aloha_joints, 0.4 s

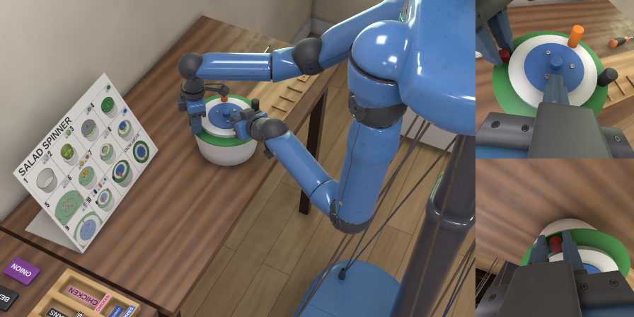R joints -24 46 40 0 -86 -20, 630 30 133, 0 0 -100, 70 -72 0, 25. L joints -29 -5 101 1 -37 -1, 529 -31 149, 75 -41 -52, -48 -87 0, 0. Torso joints 832. Base. Camera -127 1136 1458, 33 -59 -74, -87 -49 0
[-0.499, -0.093, 1.757, 0.009, -0.638, -0.012, 0.00, -0.419, 0.811, 0.695, 0.001, -1.503, -0.354, 0.26, 0.832, 0.000, 0.000, 0.000]

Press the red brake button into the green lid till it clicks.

[-0.448, -0.080, 1.914, 0.051, -0.970, -0.070, 0.43, -0.398, 0.647, 1.101, -0.007, -1.732, -0.377, 0.69, 0.832, 0.000, 0.000, 0.000]
